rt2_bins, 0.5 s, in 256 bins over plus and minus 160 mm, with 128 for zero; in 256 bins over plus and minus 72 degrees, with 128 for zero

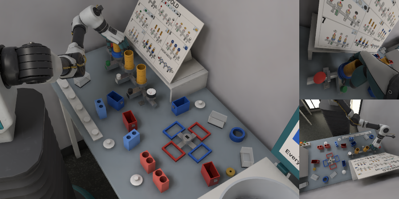R 527 -452 112, 1 0 -100, -27 -96 0, 53, tips 15 13 124, 21 80 125, 4 80 125, -12 74 122, -28 76 109. Base. Camera -772 -390 1186, 66 -11 -74, -16 -99 0

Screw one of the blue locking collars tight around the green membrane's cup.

0 128 128 128 127 128 105 154 128 128 128 128 128 128 128 128 128 128 128 128 128 128 128 128 128 128
